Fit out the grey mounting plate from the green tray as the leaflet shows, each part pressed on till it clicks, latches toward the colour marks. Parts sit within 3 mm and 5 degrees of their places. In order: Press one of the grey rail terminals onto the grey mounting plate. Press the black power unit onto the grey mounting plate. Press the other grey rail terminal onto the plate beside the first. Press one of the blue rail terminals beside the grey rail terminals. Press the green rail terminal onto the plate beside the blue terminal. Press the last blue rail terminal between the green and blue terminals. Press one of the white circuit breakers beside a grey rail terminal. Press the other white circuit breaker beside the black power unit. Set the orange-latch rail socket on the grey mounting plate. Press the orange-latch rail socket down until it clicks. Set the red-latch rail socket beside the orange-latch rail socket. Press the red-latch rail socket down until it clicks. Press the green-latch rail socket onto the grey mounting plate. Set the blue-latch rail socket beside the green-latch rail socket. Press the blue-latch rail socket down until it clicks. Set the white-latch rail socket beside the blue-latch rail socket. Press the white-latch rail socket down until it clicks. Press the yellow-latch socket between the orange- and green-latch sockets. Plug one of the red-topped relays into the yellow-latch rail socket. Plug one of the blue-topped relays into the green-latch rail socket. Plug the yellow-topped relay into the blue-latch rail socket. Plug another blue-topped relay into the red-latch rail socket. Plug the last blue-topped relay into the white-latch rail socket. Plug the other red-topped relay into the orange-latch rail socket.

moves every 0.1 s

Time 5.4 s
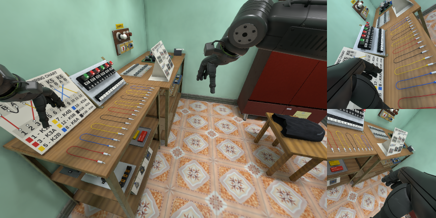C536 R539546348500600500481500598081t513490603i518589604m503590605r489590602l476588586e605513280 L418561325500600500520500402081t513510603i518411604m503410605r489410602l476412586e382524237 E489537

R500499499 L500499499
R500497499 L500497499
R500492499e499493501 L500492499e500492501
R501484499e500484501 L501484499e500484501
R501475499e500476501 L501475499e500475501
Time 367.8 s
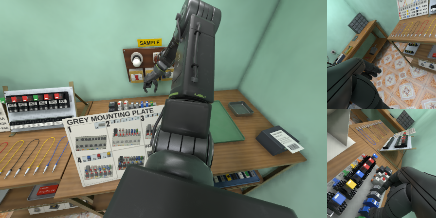C542 R486602396500600500400500491020t513517604i512562605m505537562r491534555l482532550e525514345 L376560195500600500597500474081t513510603i518411604m503410605r489410602l476412586e439522124 E425543

hold
hold
hold
hold
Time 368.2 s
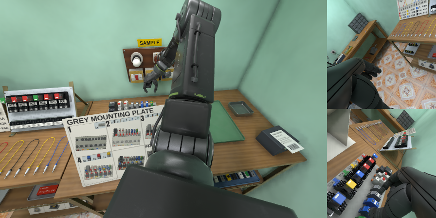C542 R486602396500600500400500491020t513517604i512562605m505537562r491534555l482532550e525514345 L376560195500600500597500474081t513510603i518411604m503410605r489410602l476412586e439522124 E425543

hold
hold
hold
hold
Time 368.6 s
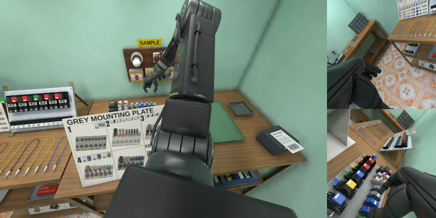C542 R486602396500600500400500491020t513517604i512562605m505537562r491534555l482532550e525514345 L376560195500600500597500474081t513510603i518411604m503410605r489410602l476412586e439522124 E425543

done
